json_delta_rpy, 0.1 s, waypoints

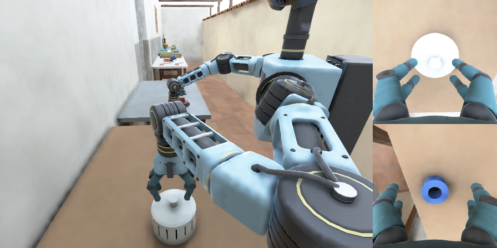R 558 -229 49, 0 -1 -100, -29 96 0, 112, tips 19 -73 127, 19 73 127, -19 73 127, -19 -74 127. L 303 335 139, 0 0 -100, -92 -40 0, 62, tips 19 39 131, 19 -40 131, -19 -39 131, -19 38 131. Base. Camera 134 656 525, 33 -83 -45, -93 -37 -1

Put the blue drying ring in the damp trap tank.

{"right": {"position": {"x": 0.0, "y": 0.0, "z": -20.0}, "rotation": {"roll": 0.0, "pitch": -0.1, "yaw": -0.1}, "grip": 0.94, "thumb": {"thumb_x": 0.0, "thumb_y": 11.5, "thumb_z": 3.4}, "index": {"index_x": 0.0, "index_y": -12.3, "index_z": 3.6}, "middle": {"middle_x": 0.0, "middle_y": -13.0, "middle_z": 4.5}, "ring": {"ring_x": 0.0, "ring_y": 13.2, "ring_z": 4.5}}, "left": {"position": {"x": -0.3, "y": 0.1, "z": 0.1}, "rotation": {"roll": 0.1, "pitch": -0.1, "yaw": -0.2}, "thumb": {"thumb_x": 0.6, "thumb_y": 0.2, "thumb_z": 0.3}, "index": {"index_x": 0.0, "index_y": -0.1, "index_z": -0.4}, "middle": {"middle_x": 0.0, "middle_y": 0.2, "middle_z": 0.0}, "ring": {"ring_x": 0.0, "ring_y": 0.4, "ring_z": 0.0}}, "base": {"forward": 0.1, "left": -0.2, "turn_left": 0.0}}
